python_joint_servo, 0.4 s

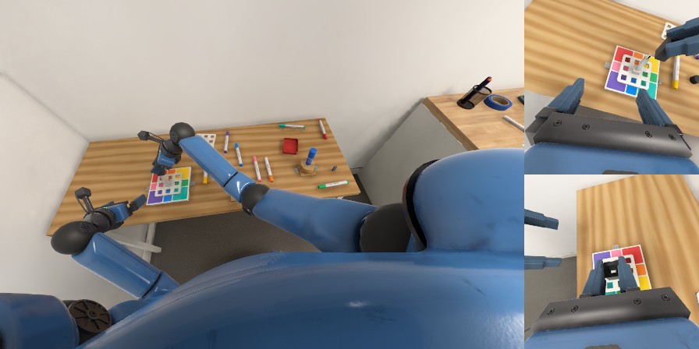R joints -36 42 69 33 -78 136, 570 280 168, 8 71 -70, 99 -13 -1, 25. L joints 38 -4 135 26 -92 152, 455 385 149, 71 0 -71, 0 -100 0, 94. Torso joints 650. Base. Camera 96 -17 740, 50 -14 -86, -27 -96 0
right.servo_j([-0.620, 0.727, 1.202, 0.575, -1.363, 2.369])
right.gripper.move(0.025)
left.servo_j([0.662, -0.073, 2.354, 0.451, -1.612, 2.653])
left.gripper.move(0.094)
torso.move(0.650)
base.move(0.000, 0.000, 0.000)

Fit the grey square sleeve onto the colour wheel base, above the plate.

right.servo_j([-0.639, 0.789, 1.083, 0.569, -1.305, 2.344])
right.gripper.move(0.000)
left.servo_j([0.662, -0.073, 2.354, 0.452, -1.613, 2.653])
